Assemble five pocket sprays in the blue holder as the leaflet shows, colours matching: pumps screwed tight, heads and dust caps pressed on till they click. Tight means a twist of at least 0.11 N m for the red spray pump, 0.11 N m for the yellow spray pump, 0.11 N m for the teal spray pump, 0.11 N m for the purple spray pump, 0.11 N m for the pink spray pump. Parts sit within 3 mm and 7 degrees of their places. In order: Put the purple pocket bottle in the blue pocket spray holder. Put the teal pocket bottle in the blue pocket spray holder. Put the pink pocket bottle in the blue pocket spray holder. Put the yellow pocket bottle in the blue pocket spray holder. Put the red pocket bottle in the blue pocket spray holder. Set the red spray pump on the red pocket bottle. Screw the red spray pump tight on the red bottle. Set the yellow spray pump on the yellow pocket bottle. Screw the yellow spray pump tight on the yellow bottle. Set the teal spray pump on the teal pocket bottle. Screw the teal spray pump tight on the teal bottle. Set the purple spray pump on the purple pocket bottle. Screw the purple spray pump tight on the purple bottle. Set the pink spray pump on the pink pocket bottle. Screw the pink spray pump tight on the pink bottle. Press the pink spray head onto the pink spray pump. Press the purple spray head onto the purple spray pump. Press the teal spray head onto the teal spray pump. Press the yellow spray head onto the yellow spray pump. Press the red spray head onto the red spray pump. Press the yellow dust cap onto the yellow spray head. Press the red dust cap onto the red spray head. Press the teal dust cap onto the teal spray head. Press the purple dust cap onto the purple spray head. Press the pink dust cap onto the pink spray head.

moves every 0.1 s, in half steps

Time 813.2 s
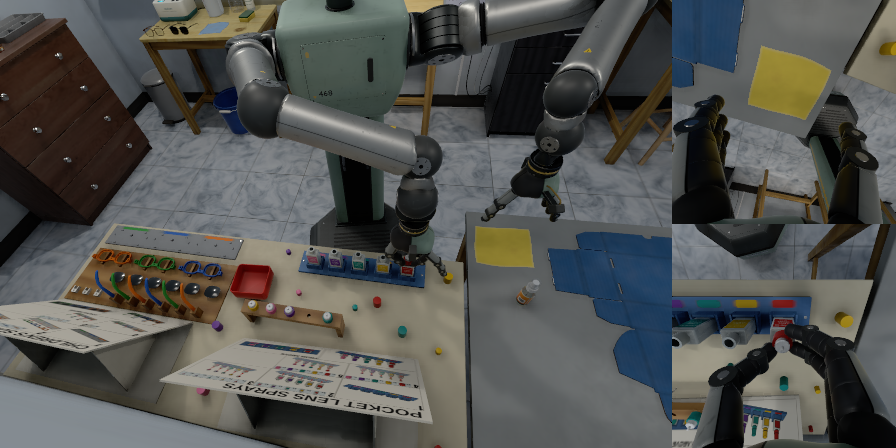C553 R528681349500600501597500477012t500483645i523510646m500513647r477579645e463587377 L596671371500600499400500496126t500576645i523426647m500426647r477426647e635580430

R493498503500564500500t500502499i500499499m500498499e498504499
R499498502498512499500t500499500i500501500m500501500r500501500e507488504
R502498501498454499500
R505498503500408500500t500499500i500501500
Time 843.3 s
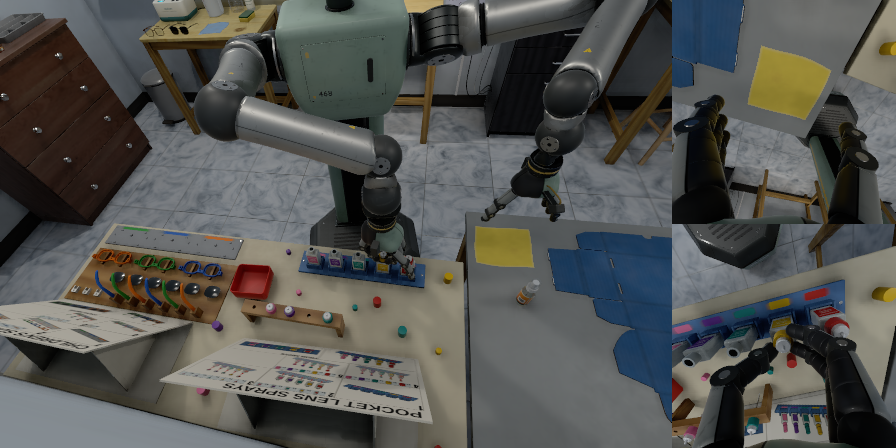C553 R512681352500600501588500453012t500485645i523511646m500514647r477578645e446584374 L596671371500600499400500496126t500576645i523426647m500426647r477426647e635580430

R491498506499608502500t500505498i500497499m500495498e493518496
R494500506500564500500t500502500i500499500m500498500e497510498
R499498502500508500500t500499500i500501500m500501500e505488503
R501498498500448500500e516470508
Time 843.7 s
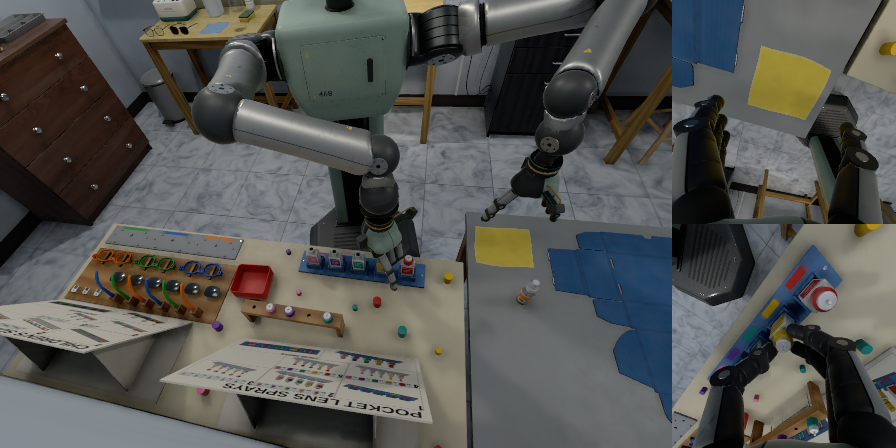C553 R511681353500600501558501418014t500484645i523512646m500515647r477578645e445584374 L595671371500600499400500496126t500576645i523426647m500426647r477426647e635580430

R504498498500406500500t500499500i500501500m500501500
R506498499500388500500i500501500
R506498501500386500500t500497500i500504500m500504500r500502499
R506496501498386499500t500493500i500509500m500507500r500510495
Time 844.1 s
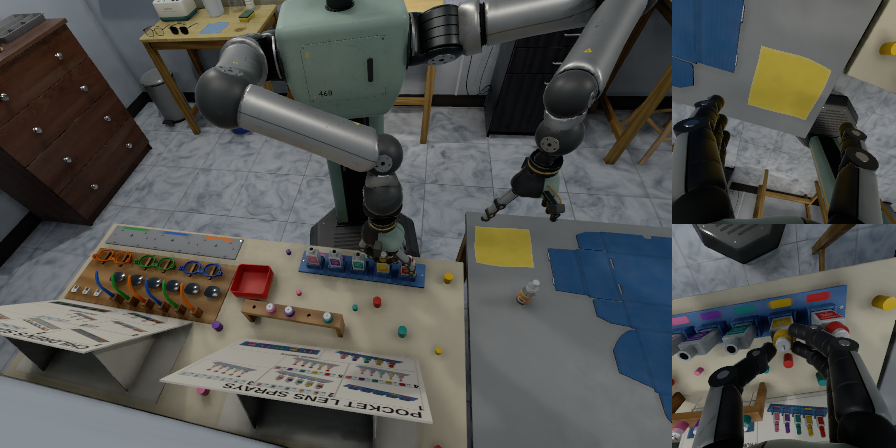C553 R513681352499600501596501471016t500482645i523514647m500516647r477578645e449578376 L596671371500600499400500496126t500576645i523426647m500426647r477426647e635580430

R507498504501380498500r500514493
R506498506500380500500t500496500i500505500r500517490e527470514
R505498508500380500500m500501500r500512492e527466517
R505498510500378500500r500511492e526466519
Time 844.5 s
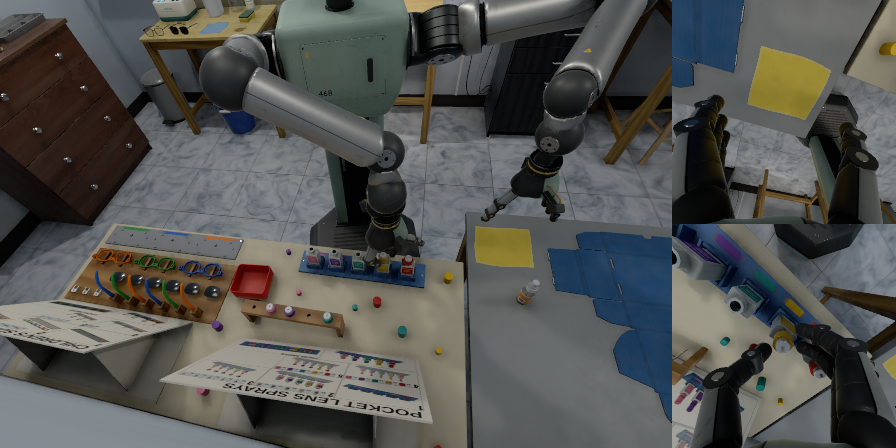C553 R514681353500600501576500565028t500476645i523522647m500522647r477595635e453571379 L596671371500600499400500496126t500576645i523426647m500426647r477426647e635580430

R504498509498380499500e523468519
R501498510499382497500e522470518
R496498510500382500500r500501499e523470519
R496498510500384500500r500501499e525472520
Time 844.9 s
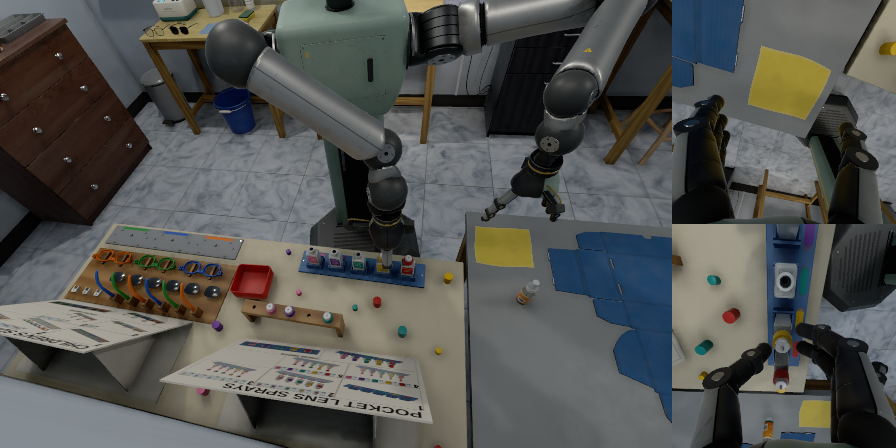C553 R515681355500600501497499600028t500476645i523522647m500522647r477602630e458564384 L595670371500600499400500496126t500576645i523426647m500426647r477426647e635580430

R495498511500384500500e518480516
R492498509500388500500r500502498e506490509
R491498506500386500500e499496502
R491498504501386498500e499496502
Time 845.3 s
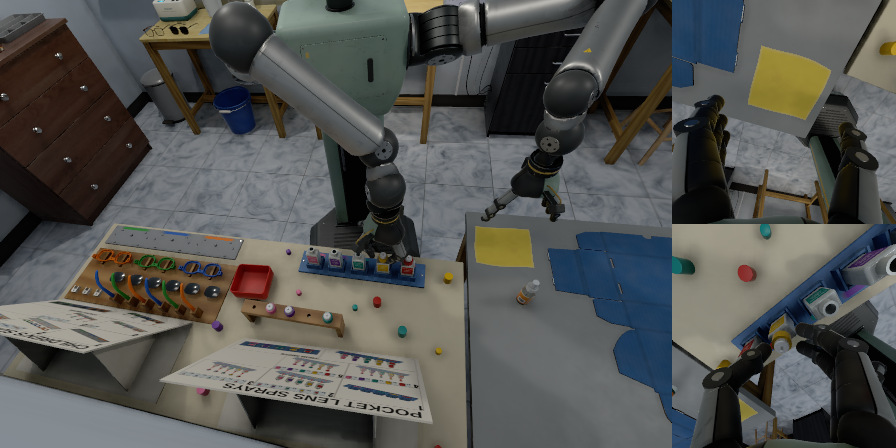C553 R514681356499600501423499563028t500476645i523522647m500522647r477601631e460560386 L596671371500600499400500496126t500576645i523426647m500426647r477426647e635580430

R491498504501384498500e504492505
R491498504498388499500e504494505
R490498501498386499500t500501500m500499500r500502498e504496505
R491498499500384500500t500505500i500496500m500495500e506496506
